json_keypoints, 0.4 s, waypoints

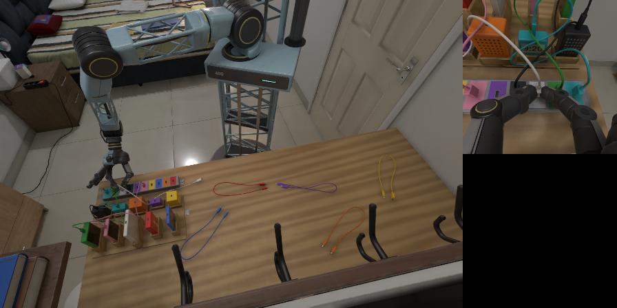R 596 -468 65, 70 28 -66, 42 -91 6, 2, tips 0 -16 174, 30 126 155, 0 9 177, -30 126 155. Camera 904 253 1016, -54 -21 -81, -31 95 -4
{"arm": {"points": [512.3, -501.5, 143.7, 591.8, -458.1, 64.3, 600.9, -477.6, 65.6], "thumb": [0.0, -15.6, 174.5], "index": [30.3, 126.2, 155.5], "middle": [0.0, 9.2, 177.0], "ring": [-30.3, 126.4, 155.2]}}

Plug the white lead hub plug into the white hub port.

{"arm": {"points": [513.4, -500.9, 136.6, 593.0, -458.4, 57.0, 601.4, -476.5, 58.2], "thumb": [0.0, 14.4, 157.8], "index": [30.3, 126.1, 155.5], "middle": [0.0, -34.4, 146.7], "ring": [-30.3, 126.7, 154.9]}}
